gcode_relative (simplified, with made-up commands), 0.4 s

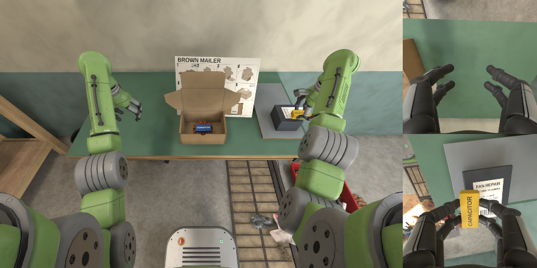R 602 -456 147, 10 -5 -99, 99 -9 10, 29, tips 18 -22 146, 18 22 146, -18 22 146, -18 -22 146. L 570 311 169, 14 0 -99, 0 100 0, 60, tips 18 38 147, 18 -38 146, -18 -38 146, -18 37 146. Base. Head 0 54. Camera 101 0 683, 58 0 -81, 0 -100 0

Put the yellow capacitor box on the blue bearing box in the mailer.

T1 G91 G1 X2.2 Y-0.5 Z-1.6 A0.0 B0.0 C0.0 S13.6
T2 G91 G1 X2.2 Y-0.5 Z-1.1 A0.0 B0.0 C0.0 S59.9
M100 (base) 0.7 -0.2 0.0
